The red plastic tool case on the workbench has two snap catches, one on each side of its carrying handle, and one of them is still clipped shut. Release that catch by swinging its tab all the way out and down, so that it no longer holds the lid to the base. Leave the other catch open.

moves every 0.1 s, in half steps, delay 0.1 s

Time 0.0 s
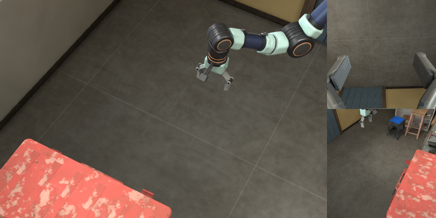C555 R550854530500600500414500551096e621819549

hold
B502499499
B509497497
B518493493
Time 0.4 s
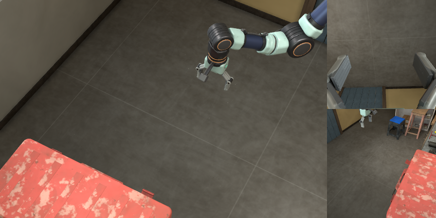C555 R550854530500600500414500551096e621819549

B528490489
B536486486
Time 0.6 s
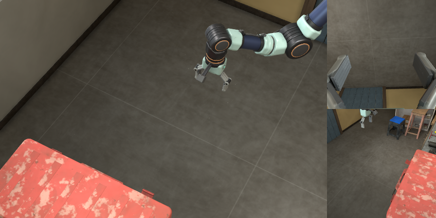C555 R547854528500600500414500552096e618819547

B544483484
B550480481
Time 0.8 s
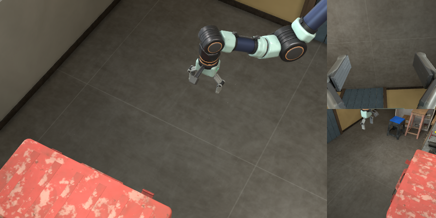C555 R541854526500600500416500553096e612819543

B556479479
B561477476
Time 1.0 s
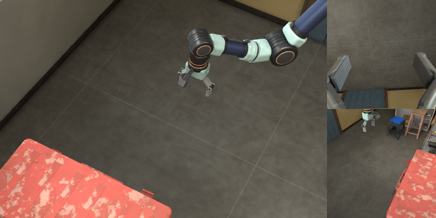C555 R531854522500600500417500556096e603819538

B565475475
B568473474
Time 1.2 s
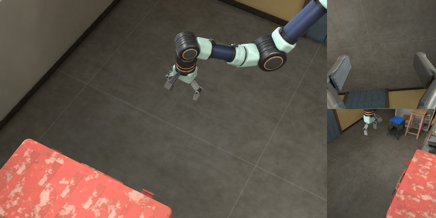C555 R520854519500600500419500558096e592819532

B568473474
B568473474
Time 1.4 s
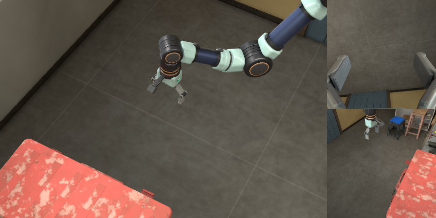C555 R506854515500600500421500561096e579819525

B565475475
B562476476
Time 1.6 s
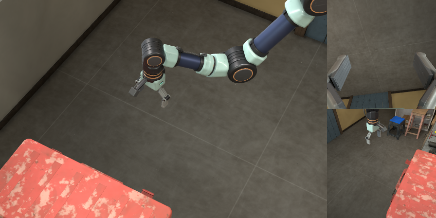C555 R493854511500600500423500564096e565819519

B558477478
B552480480
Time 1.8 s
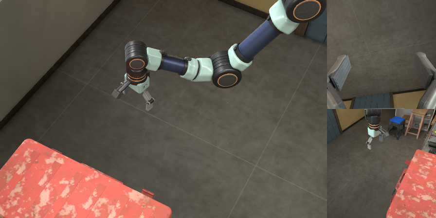C555 R480854509500600500426500567096e553819514

B547482482
B538486485
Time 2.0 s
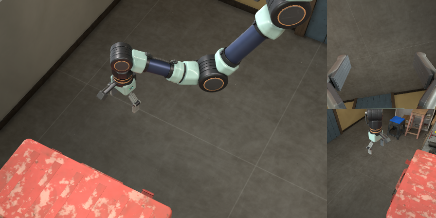C555 R468854507500600500428500569096e542819510

B530488488
B522492492
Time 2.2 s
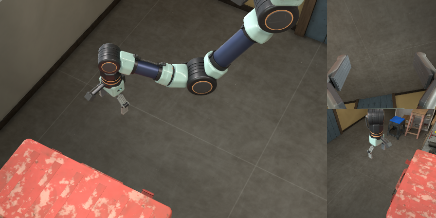C555 R460854506500600500429500571096e534819507

B512495496
hold
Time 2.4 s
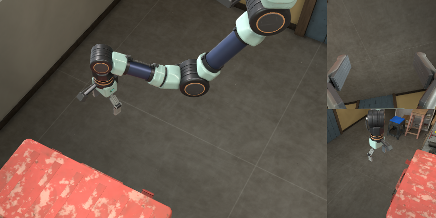C555 R455854505500600500430500572096e529819505

hold
hold
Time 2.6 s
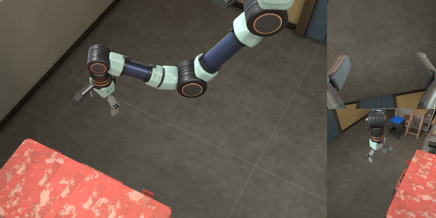C555 R454854505500600500431500572096e527819505

hold
R488510498492496506466
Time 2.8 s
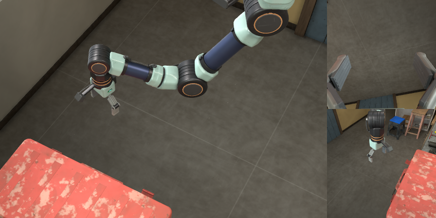C555 R455854505500600500431500572096e528819505

R476520498482492512500
R466528498476488518500
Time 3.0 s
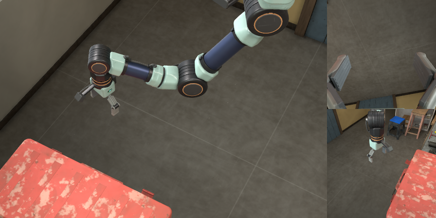C555 R454855505498600498430500571095e528819505

R462532496474488522500
R460534496472486522500
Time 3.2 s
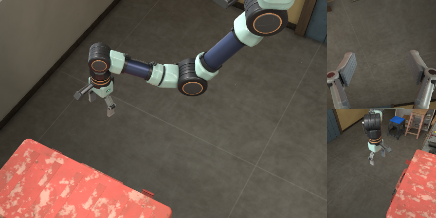C555 R450858504493599490427502568074e528819507

R460534496472486522500
R458532496472486522500
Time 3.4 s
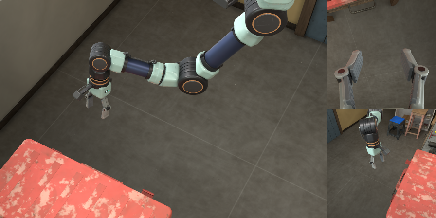C555 R446862504487597480424503564062e529819509

R460532496472486522500
R460530498470486522500
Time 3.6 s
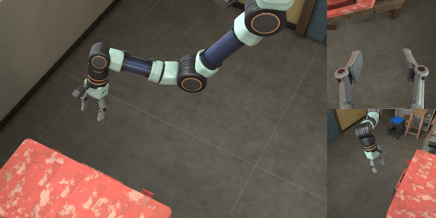C555 R442865503481593469420504560062e528819511

R460530496470488524500
R460530496472488524500
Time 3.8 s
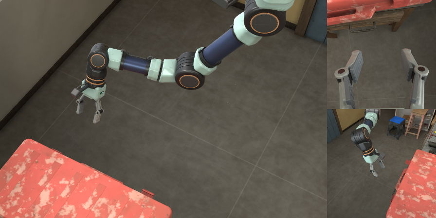C555 R438868503477588459417504555062e527818513

R462530496474488522500
R466524500476490518500
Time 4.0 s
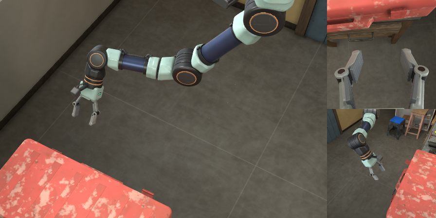C555 R434872502472581449414503551062e525816516

R474518500482492514500
R486510500490496510500
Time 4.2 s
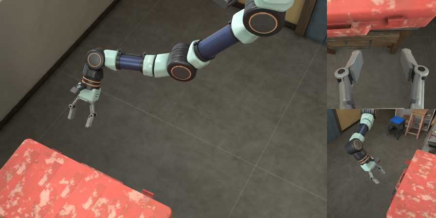C555 R430874502469574441412502547062e520813518

hold
hold
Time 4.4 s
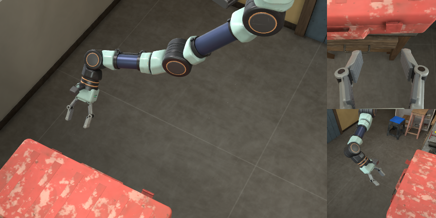C555 R429876502468571437411500546062e517810520

hold
hold
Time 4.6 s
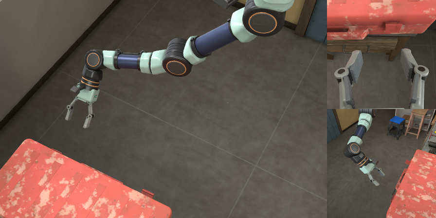C555 R429876502467570437411500546062e518810520

hold
Re502508498
R500498500e504516498
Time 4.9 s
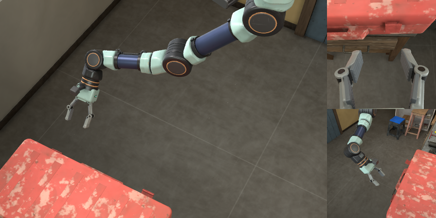C555 R429876502467570437411500546062e518810520

Re506522498
Re506526498
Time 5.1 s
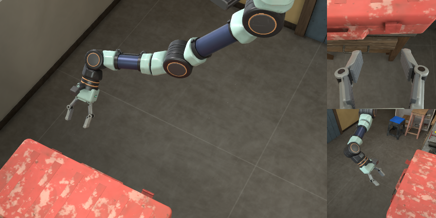C555 R429876502467570437411500546062e518812520

Re506530498
Re508534498
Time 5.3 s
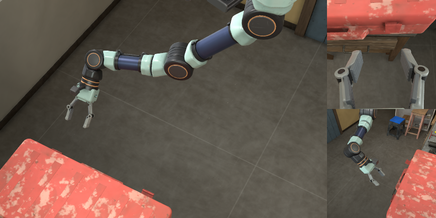C555 R429876502467570437411500546062e519814520

Re506538498
Re506540498
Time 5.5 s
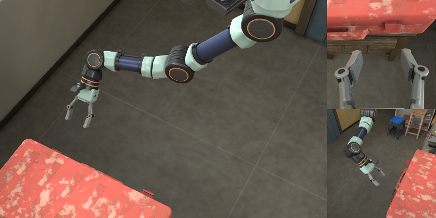C555 R429876502467571437411500546062e520818519

Re506544498
Re504544498
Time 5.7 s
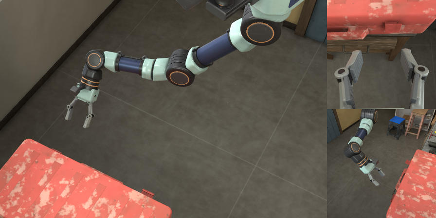C555 R429876502467571437411500546062e521822519

Re502544500
Re500542500
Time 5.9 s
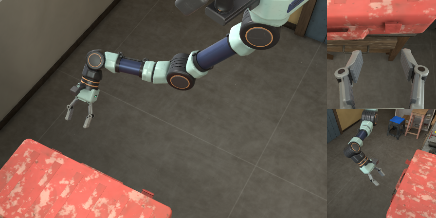C555 R429876502467571437411500546062e521827519

Re500542500
Re498542500
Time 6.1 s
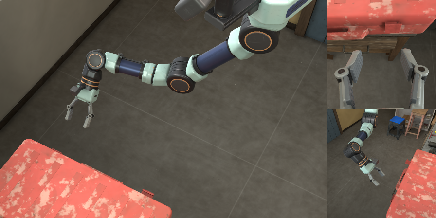C555 R429876502467571437411500546062e522831519

Re498542500
Re496540500
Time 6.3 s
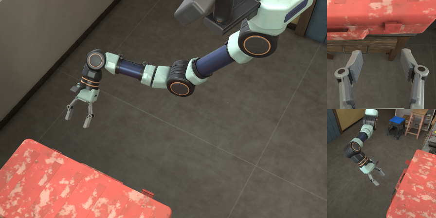C555 R429876502467571437411500546062e522836519

Re494538502
Re494536502
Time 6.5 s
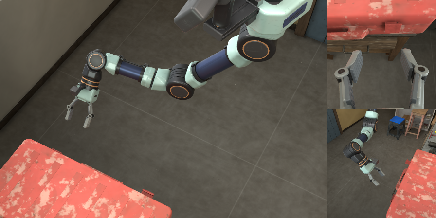C555 R429876502467571437411500546062e521840519

Re494536502
Re492534502
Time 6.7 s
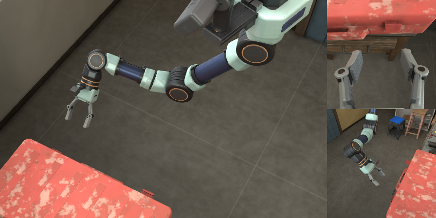C555 R429876502467570437411500546062e521844519

Re492536502
Re492536502
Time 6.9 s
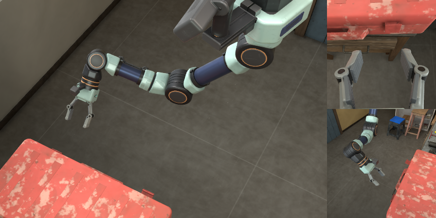C555 R429875502467570437411500546062e520848519

Re490534502
R500502500e490534502
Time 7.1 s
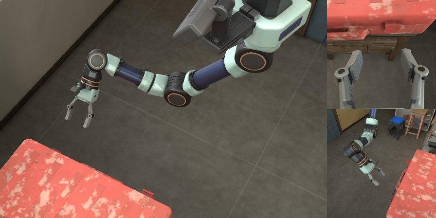C555 R429875502467570437411500546062e520852519

Re490530502
Re490524502
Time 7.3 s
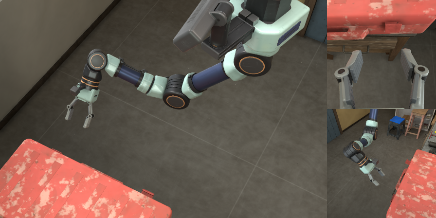C555 R429876502467570437411500546062e519855520

Re492516502
Re494512500
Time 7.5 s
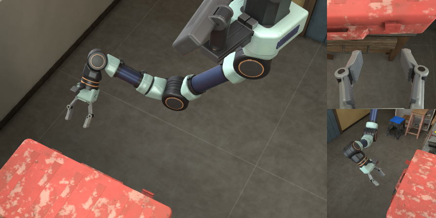C555 R429875502467570437411500546062e518858520

R500502500
Re496506500
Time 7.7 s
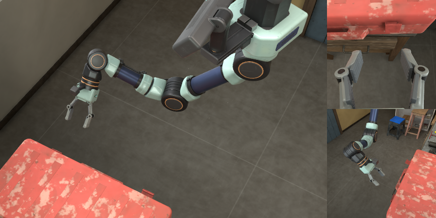C555 R429876502467570437411500546062e518859520

hold
hold
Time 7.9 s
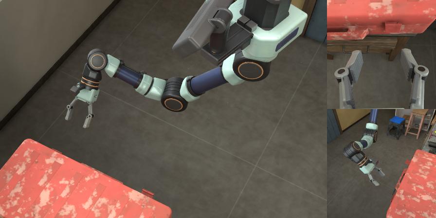C555 R429876502467570437411500546062e517860520

hold
hold
R480528482
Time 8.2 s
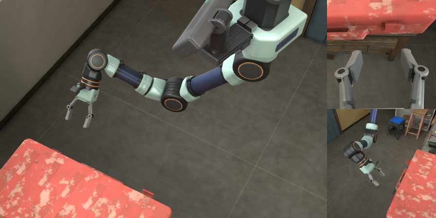C555 R429876502467570437411500546062e517860520

R458554466
R450564458502500500500
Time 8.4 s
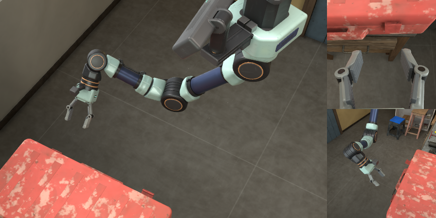C555 R427878501467570437411500546062e517860519

R452562460
R456554460
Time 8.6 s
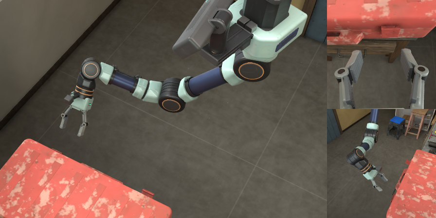C555 R422884497468571437411500545062e514858518

R460544462500502500500
R464536462
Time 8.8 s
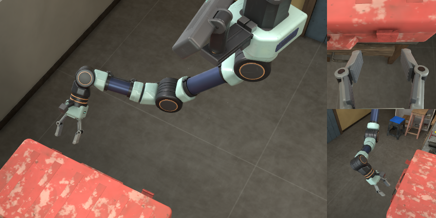C555 R417890493468571437411500545062e511855516

R468528464
R478516472
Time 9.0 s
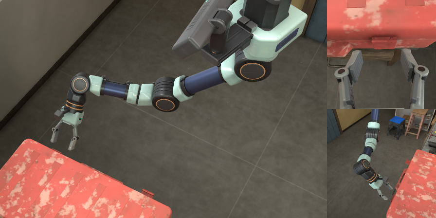C555 R413894489468571437411501546062e508852514

R486506480
R494500488
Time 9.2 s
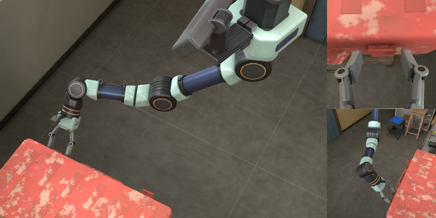C555 R411896485468571437411500546062e505850513

hold
hold
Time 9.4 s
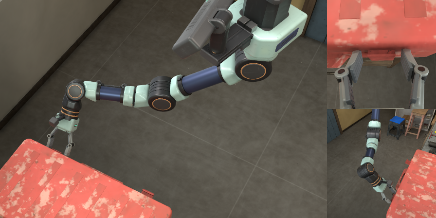C555 R410896484468571437411500546062e505849512

R500502500500500500472
hold
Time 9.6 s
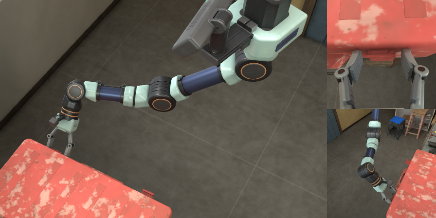C555 R410896484468571437411500546062e505849512

hold
hold
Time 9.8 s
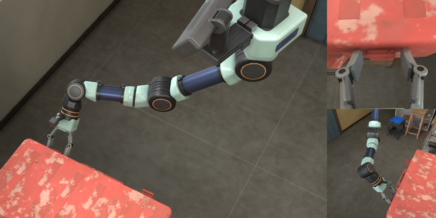C555 R410896484467571437411500546056e505849512

R500500496
hold
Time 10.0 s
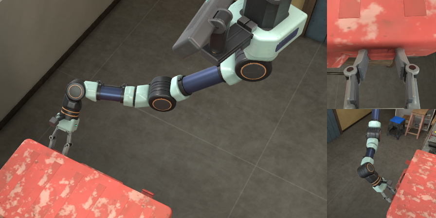C555 R410896484467571437411500546043e505849512

hold
R500504498492500504500
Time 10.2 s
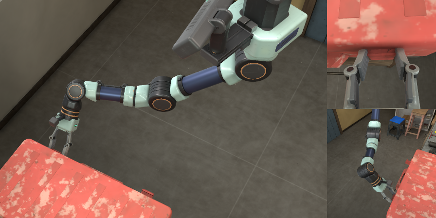C555 R410896484467571437411500546043e505849512

R502506500484500508500
R504510504476500514500
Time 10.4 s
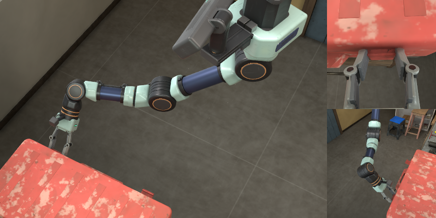C555 R410896484467570436411500546043e505850513

R506512508472500516500
R508516512474500514500
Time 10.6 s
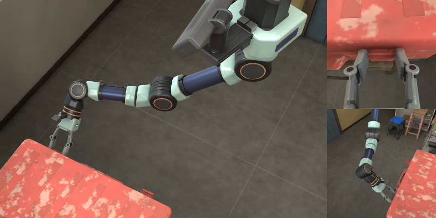C555 R410896485464562430411500546044e507851514

R510516514482500510500
R510520516492500504500
